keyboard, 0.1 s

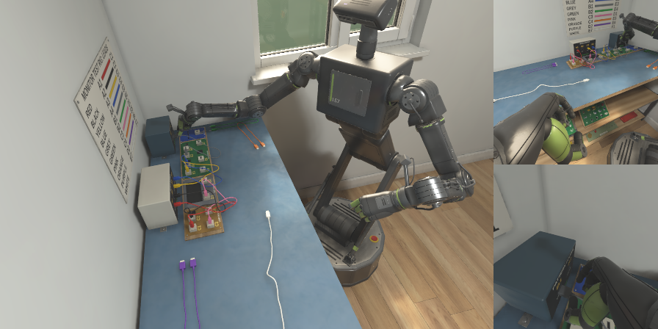R -411 810 1232, -48 87 -9, -19 0 98, 15, tips 17 26 106, 17 68 108, 7 44 74, -10 40 66, -21 39 59. L 312 762 650, -7 86 50, 99 0 13, 15, tips 17 -26 107, 17 -68 108, 7 -44 74, -10 -40 66, -21 -39 60. Base. Camera 898, -6 65 76, 100 9 0

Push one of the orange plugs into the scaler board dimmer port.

R> d6 r2 w1
